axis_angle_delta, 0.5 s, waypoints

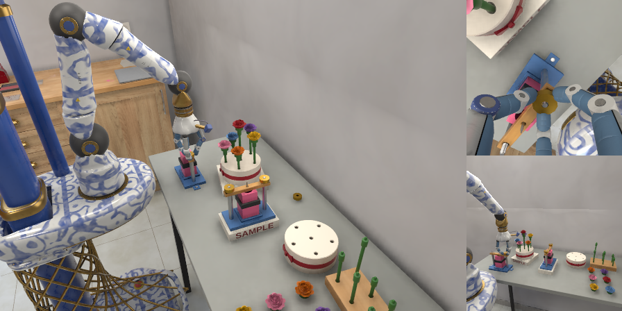R 355 -44 129, 0 -1 -100, -100 -4 0, 23, tips 0 -18 146, 18 10 146, -17 9 146. Base. Camera 77 -1016 735, 35 77 -53, 90 -44 -5

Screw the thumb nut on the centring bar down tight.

position: 0.0 0.0 0.1; rotation: 0.00 0.01 1.00 31.3; gripper: 2.9; thumb: 0.0 -0.3 0.0; index: 0.3 0.2 0.0; middle: -0.3 0.2 0.0
base: 0.0 0.0 0.0
